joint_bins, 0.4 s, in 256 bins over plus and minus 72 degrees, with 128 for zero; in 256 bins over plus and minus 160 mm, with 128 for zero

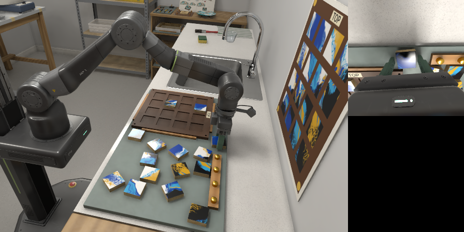R joints -7 61 44 0 75 4, 750 18 37, -1 0 -100, 5 -100 0, 63. Torso joints 487. Base. Camera 676 -714 642, -11 81 -58, 98 17 5

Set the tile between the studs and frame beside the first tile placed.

128 128 128 128 128 128 92 128 128 128 128
